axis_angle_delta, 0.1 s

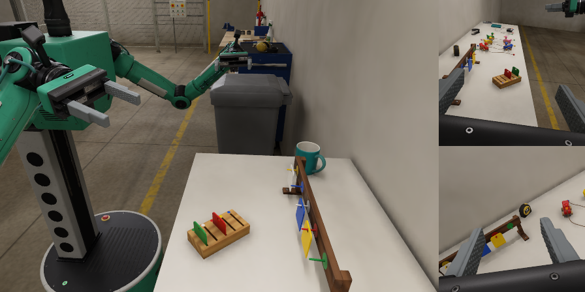R 459 -529 383, 92 -35 -20, -38 -91 -17, 67. L 632 83 323, -1 -100 -7, -100 1 -6, 110. Camera 664 -963 550, -7 88 -47, 100 8 0

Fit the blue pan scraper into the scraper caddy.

right position: 5.2 1.0 -0.6; rotation: 0.21 -0.97 -0.15 9.9
left position: 0.0 0.0 0.0; rotation: -0.78 -0.55 -0.31 0.1
